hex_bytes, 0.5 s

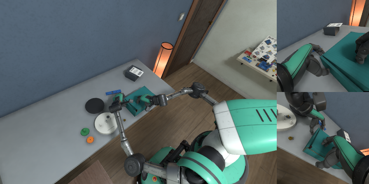R 154 802 516, -1 100 2, -68 -2 74, 71, tips 15 4 125, 24 90 126, 6 90 125, -10 40 66, -21 39 59. L 20 854 581, 37 88 29, 31 18 -94, 61, tips 15 -9 124, 23 -85 126, 7 -85 125, -10 -41 66, -22 -39 60. Base. Camera 904, 12 78 62, 99 -15 0

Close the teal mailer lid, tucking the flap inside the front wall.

8077BA8E48DA8038024408008008008008008007FF7EF80A8008008008008008008008008008008008005B2800800800800800800800800800800800800800800800800800800
